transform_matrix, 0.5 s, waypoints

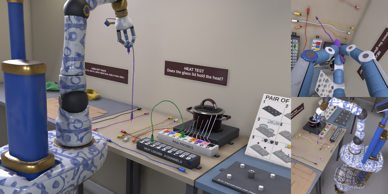R 512 48 458, 38 -2 -93, 87 -35 36, 2, tips 0 -10 147, 7 5 148, -9 3 147. Base. Camera -822 -814 590, 84 48 -24, 50 -87 4
matrix: 0.332 0.865 0.376 0.512 0.937 -0.350 -0.022 0.048 0.112 0.359 -0.926 0.458; gripper: 0.002; thumb: 0.000 -0.010 0.147; index: 0.007 0.005 0.148; middle: -0.009 0.003 0.147
base: 0.000 0.000 0.000

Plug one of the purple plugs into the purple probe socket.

matrix: 0.332 0.865 0.376 0.512 0.937 -0.350 -0.022 0.048 0.112 0.360 -0.926 0.458; gripper: 0.000; thumb: 0.000 -0.002 0.143; index: 0.003 -0.002 0.145; middle: -0.005 0.000 0.145
